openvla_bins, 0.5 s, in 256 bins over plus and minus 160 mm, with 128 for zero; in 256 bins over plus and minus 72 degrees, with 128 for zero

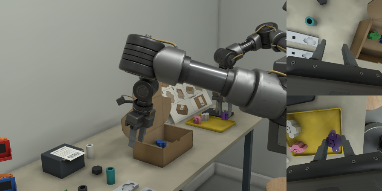R 404 87 1638, 10 92 37, 84 12 -53, 36. L -25 163 1184, -16 90 40, 59 -23 77, 44. Base. Camera 607, -3 -96 -27

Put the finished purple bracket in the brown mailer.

48 127 56 126 65 110 61 128 128 128 128 128 128 102 128 128 128
